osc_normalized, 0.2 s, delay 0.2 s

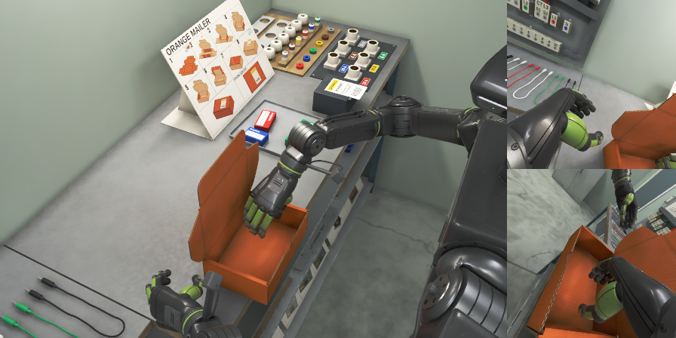R 462 -41 889, 17 -1 -98, 17 98 2, 55, tips 15 12 124, 21 82 125, 4 82 125, -12 83 122, -27 84 109. L 520 233 971, 33 -81 -48, -93 -37 -1, 41, tips 15 -19 124, 21 -75 126, 4 -75 126, -12 -75 122, -28 -77 109. Base. Camera 119 696 1797, 34 -66 -67, -89 -46 0

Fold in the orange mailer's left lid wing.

[0.002, -0.001, -0.122, -0.016, -0.011, 0.049, -0.15, 0.000, 0.000, 0.000, 0.000, 0.000, 0.000, 0.000, 0.000, 0.000, 0.000, 0.000, 0.000, 0.000, 0.000, 0.000, 0.151, 0.036, 0.011, -0.053, -0.026, 0.222, 0.15, 0.000, 0.000, 0.000, 0.000, 0.000, 0.000, 0.000, 0.000, 0.000, 0.000, 0.000, 0.000, 0.000, 0.000, 0.000, 0.000, 0.000, 0.000]
